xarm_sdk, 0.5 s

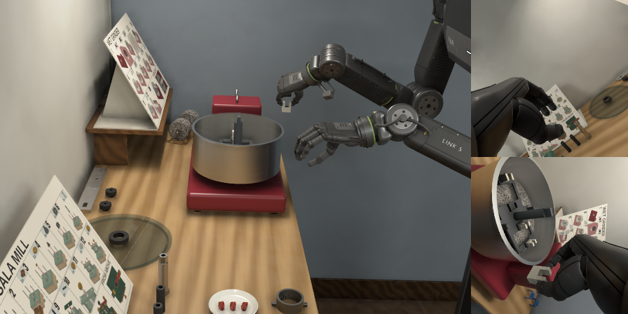R 487 -244 261, 0 -59 -81, 100 1 0, 11, tips 12 23 104, 13 54 105, 5 38 52, -9 36 47, -18 35 43. L 500 231 302, 57 0 -82, -82 0 -57, 22, tips 12 -22 104, 18 -57 106, 3 -57 106, -11 -58 102, -23 -59 92. Base. Camera 700 1356 795, -4 -91 -40, -100 3 5
right.set_servo_cartesian([486.8, -244.3, 260.7, -179.8, 36.0, 90.6])
right.set_gripper_position(111)
right.move_thumb(12.2, 22.6, 104.3)
right.move_index(12.6, 53.8, 105.1)
right.move_middle(5.5, 37.6, 52.3)
right.move_ring(-8.8, 35.7, 46.9)
right.move_little(-18.3, 34.9, 42.7)
left.set_servo_cartesian([500.3, 230.6, 301.9, -144.9, 0.1, -89.9])
left.set_gripper_position(237)
left.move_thumb(12.5, -21.8, 104.2)
left.move_index(18.2, -56.6, 105.6)
left.move_middle(2.8, -57.2, 105.6)
left.move_ring(-10.7, -57.6, 102.5)
left.move_little(-22.9, -59.1, 91.9)
base.move(0.0, 0.0, 0.0)

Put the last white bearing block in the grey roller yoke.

right.set_servo_cartesian([585.1, -161.6, 208.7, -180.3, 36.0, 89.9])
right.set_gripper_position(0)
right.move_thumb(14.0, 37.6, 100.3)
right.move_index(14.9, 38.9, 100.3)
right.move_middle(5.4, 37.6, 52.3)
right.move_ring(-8.5, 35.5, 47.0)
right.move_little(-17.9, 34.9, 42.7)
left.set_servo_cartesian([500.7, 229.7, 302.0, -144.9, 0.2, -90.0])
left.move_index(18.1, -56.3, 105.5)
left.move_middle(2.9, -56.9, 105.5)
left.move_little(-23.5, -59.2, 91.9)
base.move(0.1, -0.1, 0.0)
